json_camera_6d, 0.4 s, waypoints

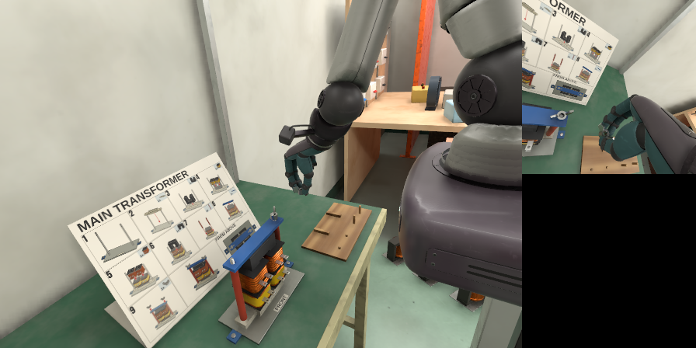R 95 32 661, 12 90 42, -51 -31 81, 8, tips 15 32 124, 24 56 125, 7 53 125, -10 43 56, -22 42 51. Base. Camera 539, -12 -90 -42
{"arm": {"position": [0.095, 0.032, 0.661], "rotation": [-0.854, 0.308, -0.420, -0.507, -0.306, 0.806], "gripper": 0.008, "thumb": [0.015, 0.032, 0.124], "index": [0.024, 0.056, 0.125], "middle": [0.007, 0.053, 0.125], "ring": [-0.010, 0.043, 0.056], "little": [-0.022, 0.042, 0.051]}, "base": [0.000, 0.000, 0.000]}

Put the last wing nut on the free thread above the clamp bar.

{"arm": {"position": [0.025, 0.052, 0.585], "rotation": [-0.128, 0.432, -0.893, -0.985, 0.053, 0.167], "gripper": 0.000, "thumb": [0.017, 0.043, 0.121], "index": [0.022, 0.049, 0.123], "middle": [0.006, 0.048, 0.122], "ring": [-0.010, 0.043, 0.056], "little": [-0.022, 0.042, 0.051]}, "base": [0.000, 0.000, 0.000]}
